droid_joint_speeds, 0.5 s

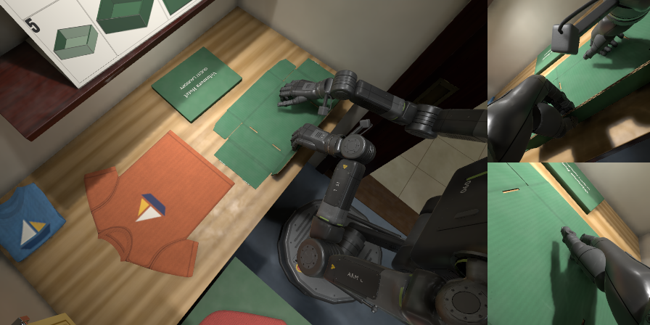R joints 26 20 -26 91 19 -65 14, 543 -173 -2, 6 1 -100, 97 21 6, 0, tips 64 96 79, 23 81 105, 5 84 110, -14 78 106, -31 69 91. L joints 32 7 -62 107 -12 -93 61, 429 -36 58, 19 0 -98, -98 0 -19, 0, tips 15 -37 124, 21 -50 125, 4 -51 125, -13 -50 122, -28 -49 109. Torso joints 322. Base. Camera 368 413 857, 19 -31 -93, -76 -64 6

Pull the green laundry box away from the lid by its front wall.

[0.10, 0.01, 0.02, 0.08, 0.04, -0.16, 0.00, 1.00, 0.000, 0.000, 0.000, 0.000, 0.000, 0.000, 0.000, 0.000, 0.000, 0.000, 0.000, 0.000, 0.000, 0.000, 0.000, 0.00, 0.00, 0.00, 0.01, 0.00, 0.00, 0.00, 1.00, 0.000, -0.002, 0.000, 0.000, 0.002, 0.001, 0.000, 0.002, 0.000, 0.000, 0.000, 0.000, 0.000, 0.000, 0.000, 0.001, 0.000, 0.000, 0.000]
